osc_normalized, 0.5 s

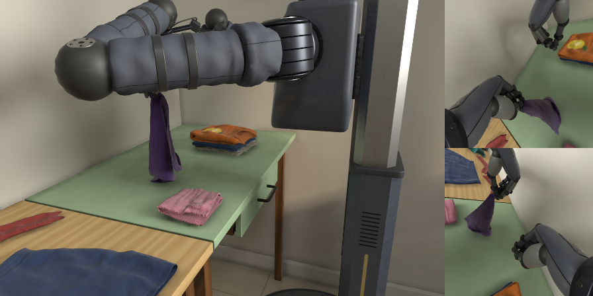R 451 -109 1077, 0 0 -100, 75 66 0, 0, tips 13 44 122, 23 51 125, 3 51 125, -12 51 122, -27 53 110. L 453 79 1078, 0 0 -100, -86 51 0, 0, tips 15 -48 121, 21 -59 126, 3 -53 124, -12 -49 122, -28 -51 109. Base. Camera -70 824 1201, 39 -87 -31, -92 -39 -4

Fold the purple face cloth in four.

[0.000, 0.000, 0.000, 0.000, 0.000, 0.000, 1.00, 0.000, 0.000, 0.000, 0.000, 0.000, 0.000, 0.000, 0.000, 0.000, 0.000, 0.000, 0.000, 0.000, 0.000, 0.000, 0.000, 0.000, 0.000, 0.000, 0.000, 0.000, 1.00, 0.000, 0.000, 0.000, 0.000, 0.000, 0.000, 0.000, 0.000, 0.000, 0.000, 0.000, 0.000, 0.000, 0.000, 0.000, 0.000, 0.000, 0.000]
